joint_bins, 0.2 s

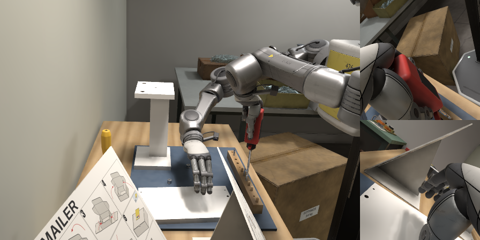R joints 69 22 -88 67 -20 26 87, 612 192 66, 1 47 -88, -1 88 47, 99, tips 9 -6 132, 25 109 135, 7 108 136, -11 109 131. L joints 78 63 -65 125 124 -68 -45, 449 109 209, -7 5 -100, 50 86 1, 35, tips 14 -24 133, 25 -76 135, 8 -76 135, -11 -47 60. Torso joints 679. Base. Camera 805 1023 590, -13 -93 -35, -99 12 6

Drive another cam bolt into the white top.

128 128 128 128 128 128 128 255 128 128 128 128 128 128 128 128 128 128 128 128 128 128 129 128 129 127 128 51 128 128 128 128 128 128 128 128 128 128 128 128 128 128 128 128
